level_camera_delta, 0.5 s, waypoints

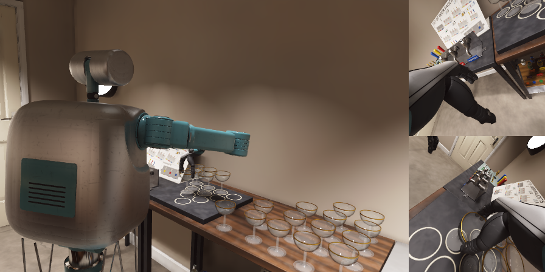R -67 414 1353, 0 100 0, -67 0 74, 75, tips 16 5 126, 21 95 127, 4 95 125. L -417 463 1247, 0 100 0, -23 0 -97, 88, tips 15 5 124, 21 -98 125, 4 -98 125. Base. Camera 555, 1 16 99, 100 -4 0

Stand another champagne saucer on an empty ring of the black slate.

R502507504502500500485t501521499i499489501m500493499 L500500500t500500500i500500500m500500500 B500500500
